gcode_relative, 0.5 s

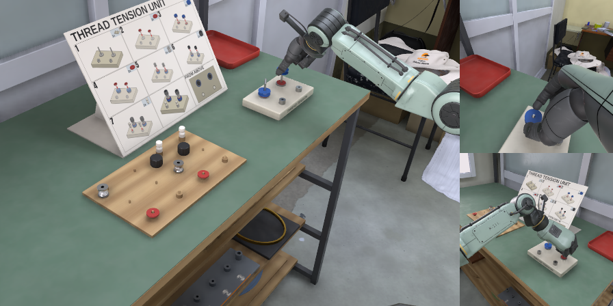R 673 -87 83, 50 10 -86, 20 -98 0, 16, tips 20 32 149, 20 80 150, 8 53 86, -13 49 76. Camera 4 1029 721, 48 -64 -59, -77 -63 6

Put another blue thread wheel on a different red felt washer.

G91 G1 X-0.1 Y-1.0 Z-11.3 A0.0 B0.0 C0.0 S12.5
